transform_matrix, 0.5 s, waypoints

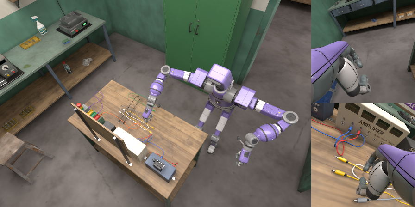R 492 -447 886, 2 12 -99, 99 -13 1, 8, tips 17 31 106, 18 64 108, 6 43 74, -10 40 66. L 422 350 943, 10 -22 -97, -91 -42 0, 11, tips 17 -28 106, 18 -66 108, 7 -43 74, -10 -40 66. Base. Camera 1119 246 2427, -43 -40 -81, -59 80 -8
right matrix: 0.129 0.991 0.022 0.492 0.984 -0.130 0.121 -0.447 0.123 0.006 -0.992 0.886; gripper: 0.008; thumb: 0.017 0.031 0.106; index: 0.018 0.064 0.108; middle: 0.006 0.043 0.074; ring: -0.010 0.040 0.066
left matrix: 0.409 -0.907 0.103 0.422 -0.879 -0.422 -0.220 0.350 0.243 -0.001 -0.970 0.943; gripper: 0.011; thumb: 0.017 -0.028 0.106; index: 0.018 -0.066 0.108; middle: 0.007 -0.043 0.074; ring: -0.010 -0.040 0.066
base: 0.000 0.000 0.000

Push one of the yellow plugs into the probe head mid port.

right matrix: 0.094 0.995 0.018 0.496 0.988 -0.096 0.121 -0.436 0.123 0.006 -0.992 0.874; gripper: 0.011; thumb: 0.017 0.029 0.106; index: 0.017 0.065 0.108; middle: 0.006 0.044 0.074; ring: -0.010 0.040 0.065
left matrix: 0.409 -0.907 0.103 0.422 -0.879 -0.422 -0.221 0.350 0.244 0.000 -0.970 0.942; thumb: 0.017 -0.028 0.107; middle: 0.007 -0.044 0.073
